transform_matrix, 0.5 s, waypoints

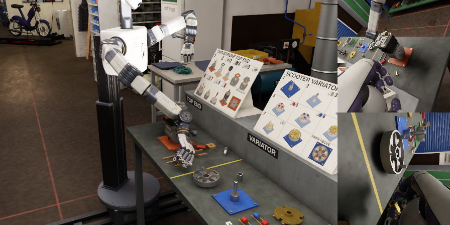R 636 -559 41, -28 -58 -76, 90 -43 0, 3, tips 18 33 106, 18 59 108, 6 44 67, -10 42 60, -22 40 54. L 390 93 322, 0 0 -100, -21 98 0, 15, tips 17 -26 106, 17 -68 107, 6 -43 74, -10 -40 66, -22 -40 59. Base. Camera 1137 -1717 787, -40 84 -36, 91 43 -1
right matrix: 0.330 0.902 -0.279 0.636 0.689 -0.432 -0.582 -0.559 -0.645 0.000 -0.764 0.041; gripper: 0.003; thumb: 0.018 0.033 0.106; index: 0.018 0.059 0.108; middle: 0.006 0.044 0.067; ring: -0.010 0.042 0.060; little: -0.022 0.040 0.054
left matrix: -0.978 -0.210 -0.003 0.390 -0.210 0.978 0.004 0.093 0.002 0.005 -1.000 0.322; gripper: 0.015; thumb: 0.017 -0.026 0.106; index: 0.017 -0.068 0.107; middle: 0.006 -0.043 0.074; ring: -0.010 -0.040 0.066; little: -0.022 -0.040 0.059
base: 0.000 0.000 0.000

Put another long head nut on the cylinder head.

right matrix: 0.268 0.960 -0.080 0.613 0.895 -0.279 -0.347 -0.510 -0.355 0.021 -0.935 0.104; gripper: 0.001; thumb: 0.018 0.034 0.105; index: 0.018 0.057 0.107; middle: 0.006 0.044 0.068; little: -0.021 0.039 0.054
left matrix: -0.978 -0.211 0.000 0.390 -0.211 0.978 0.002 0.093 -0.001 0.002 -1.000 0.323; little: -0.021 -0.040 0.059
